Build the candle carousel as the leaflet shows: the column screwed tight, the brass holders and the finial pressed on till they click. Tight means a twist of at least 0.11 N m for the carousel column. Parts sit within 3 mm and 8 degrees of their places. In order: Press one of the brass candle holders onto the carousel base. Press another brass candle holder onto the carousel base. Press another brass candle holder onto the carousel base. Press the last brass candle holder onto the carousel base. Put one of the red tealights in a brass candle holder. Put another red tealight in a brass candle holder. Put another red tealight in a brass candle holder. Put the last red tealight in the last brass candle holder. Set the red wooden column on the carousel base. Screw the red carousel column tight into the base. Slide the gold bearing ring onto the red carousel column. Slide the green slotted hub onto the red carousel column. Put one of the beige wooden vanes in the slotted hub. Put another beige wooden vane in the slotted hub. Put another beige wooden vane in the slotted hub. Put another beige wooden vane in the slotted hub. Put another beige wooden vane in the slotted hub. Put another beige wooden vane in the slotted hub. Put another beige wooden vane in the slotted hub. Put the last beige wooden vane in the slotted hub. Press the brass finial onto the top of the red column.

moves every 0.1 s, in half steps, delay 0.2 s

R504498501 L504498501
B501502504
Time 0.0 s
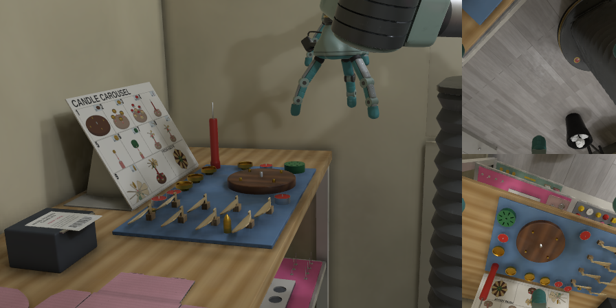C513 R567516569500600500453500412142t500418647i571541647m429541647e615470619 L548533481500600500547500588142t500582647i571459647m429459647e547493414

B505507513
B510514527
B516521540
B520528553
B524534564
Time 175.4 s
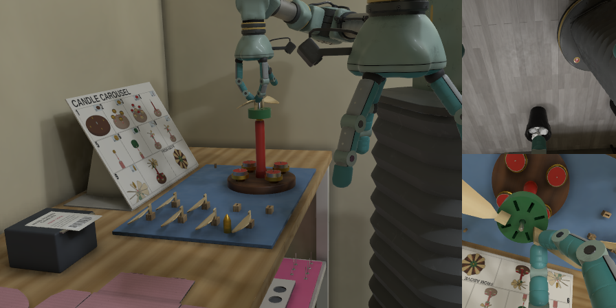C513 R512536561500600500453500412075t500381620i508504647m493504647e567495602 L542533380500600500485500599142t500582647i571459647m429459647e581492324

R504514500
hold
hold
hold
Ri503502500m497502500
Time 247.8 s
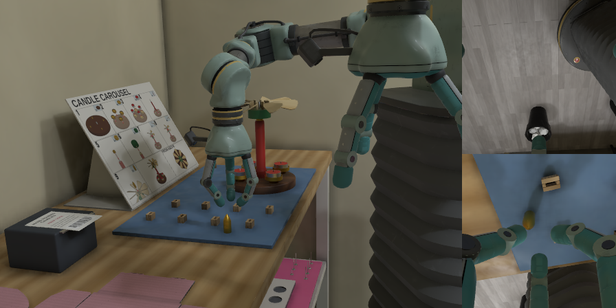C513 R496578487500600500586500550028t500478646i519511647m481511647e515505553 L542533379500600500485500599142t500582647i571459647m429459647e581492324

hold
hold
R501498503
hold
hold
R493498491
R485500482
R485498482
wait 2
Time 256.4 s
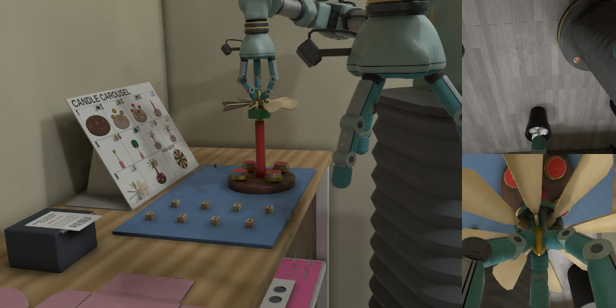C513 R514536566500600500586500551009t500488645i510507646m489507645e572492604 L541533380500600500485500599142t500582647i571459647m429459647e581492324

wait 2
Rt500516491i479488486m520488486
Rt500501500i499500500m501500500
Rt500499500i501501500m499501500
Rt500498500i502501500m498501500
Rt500497499i503501499m498502499
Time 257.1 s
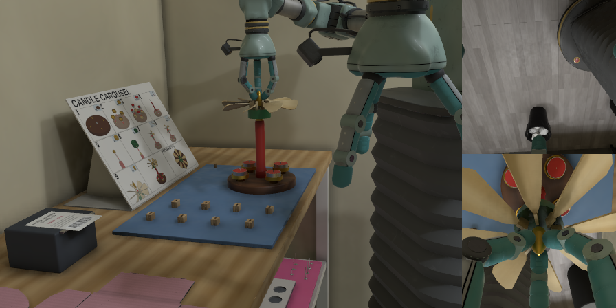C513 R515536566500600500586500551010t500487646i511507646m488507646e572492604 L542533380500600500485500599142t500582647i571459647m429459647e581492324

Rt500494500i506503500m495503500
Rt500493500i506503500m495503500
Rt500495501m496502501
Rt500498500
hold
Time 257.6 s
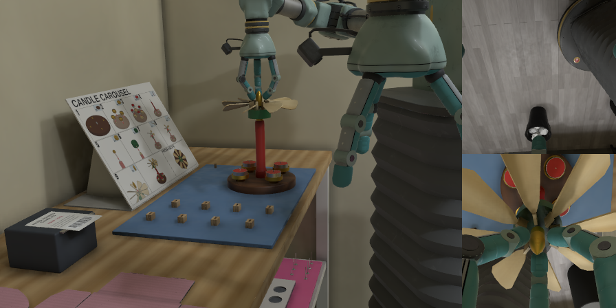C513 R515535566500600500586500550023t500480646i516510646m484510646e572492604 L542533380500600500485500599142t500582647i571459647m429459647e581492324

Rm499500500
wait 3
R503496499
hold
Re492510499 Le496500500
hold
hold
R503488499
R503472499
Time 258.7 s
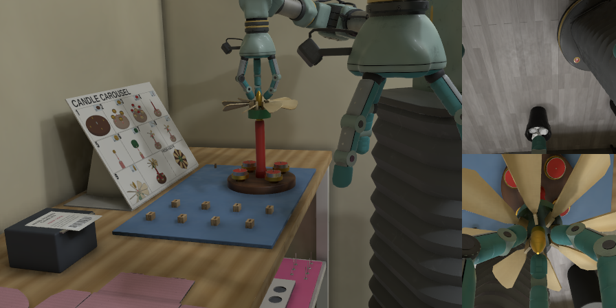C513 R515535566500600500586500551028t500478646i519511646m481511646e572493604 L542533380500600500485500599142t500582647i571459647m429459647e581492324

R504448501
R506422507e481486495
R517410528e494488500
R535420560
R543442574
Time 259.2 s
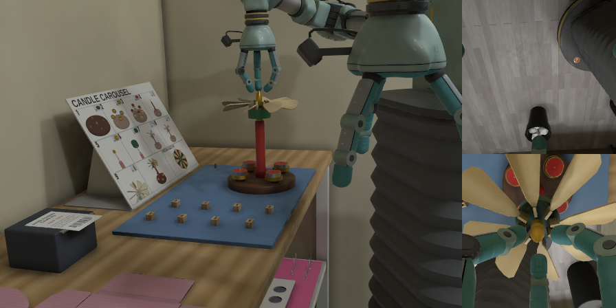C513 R515529567500600500586500551028t500478646i519511646m481511646e571492604 L542533380500600500485500599142t500582647i571459647m429459647e581492324

R537470561
R525488537
R514496520
R510498514
R508500512
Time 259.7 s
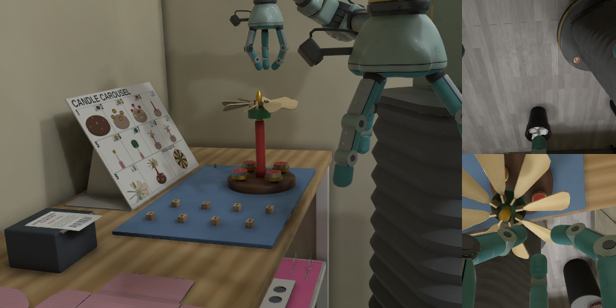C513 R521518578500600499586501551028t500478646i519511646m481511646e577492605 L542533380500600500485500599142t500582647i571459647m429459647e581492324

R510500512
R512496515
R513494516 Le497506501
R513494517
R512496515
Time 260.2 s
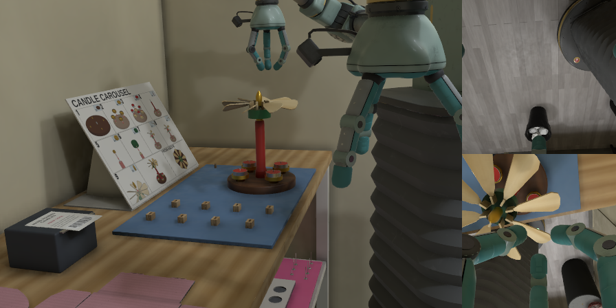C513 R522518581500600500586500551028t500478646i519511646m481511646e579493606 L542533380500600500485500599142t500582647i571459647m429459647e581492324

R512498515
R510496514
R512496515
R512496515
R512496515
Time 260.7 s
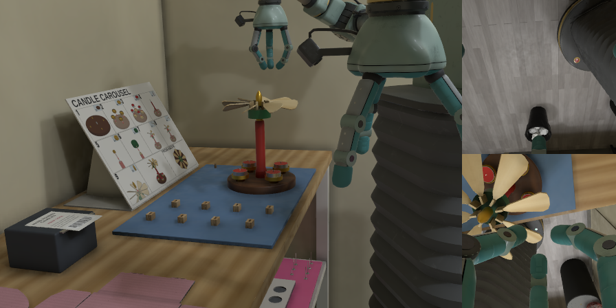C513 R524518584500600500586500551028t500478646i519511646m481511646e582493606 L542533380500600500485500599142t500582647i571459647m429459647e581493324

R521496531
R534498557
R542498571
R542498567
R528496545
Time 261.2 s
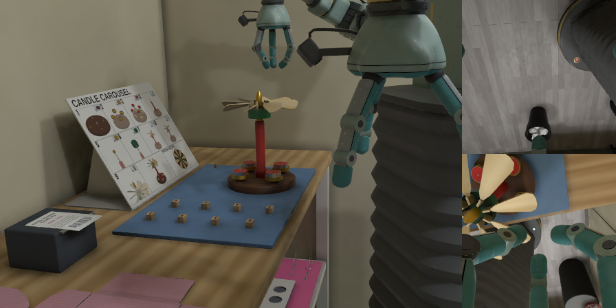C513 R527518590500600500586500551028t500478646i519511646m481511646e587492607 L542533380500600500485500599142t500582647i571459647m429459647e581493324

R515496523e527470497
Re525454496
hold
hold
hold
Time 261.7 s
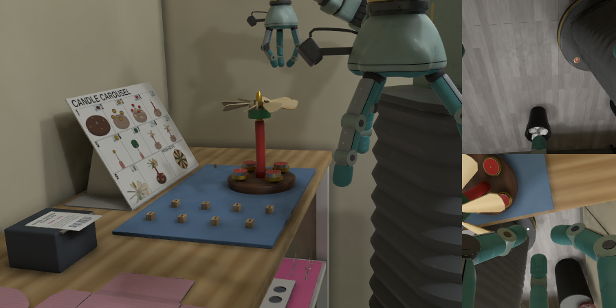C513 R532518600500600500586500551028t500478646i519511646m481511646e595489608 L542533380500600500485500599142t500582647i571459647m429459647e581493324

hold
hold
hold
hold
R503498497
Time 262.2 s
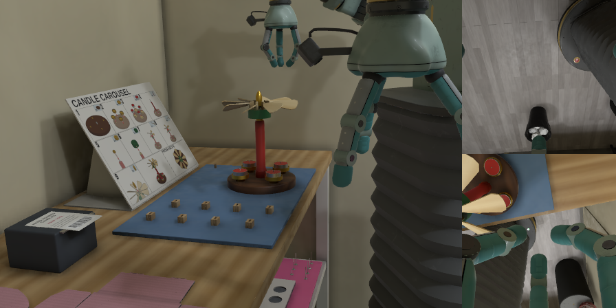C513 R532518599500600500586500551028t500478646i519511646m481511646e597486607 L542533380500600500485500599142t500582647i571459647m429459647e581493324

R504498495
hold
hold
hold
hold
hold
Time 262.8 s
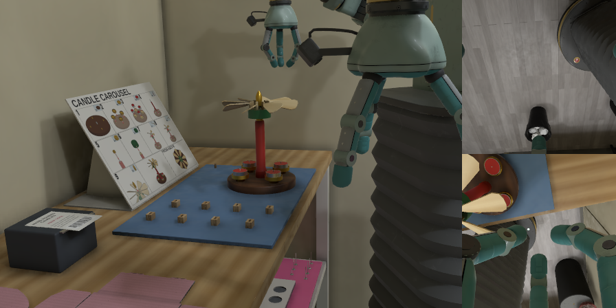C513 R532518599500600500586500550028t500478646i519511646m481511646e597486607 L542533380500600500485500599142t500582647i571459647m429459647e581493324

hold
hold
hold
hold
hold
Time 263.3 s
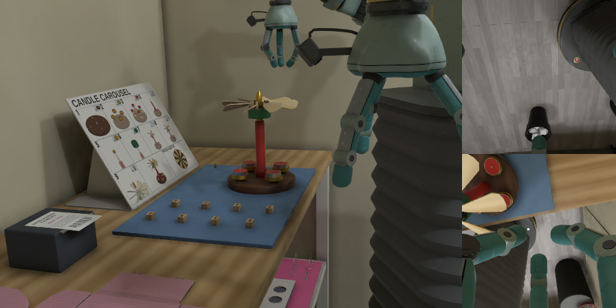C513 R532518599500600500586500551028t500478646i519511646m481511646e597486607 L542533380500600500485500599142t500582647i571459647m429459647e581493324

done
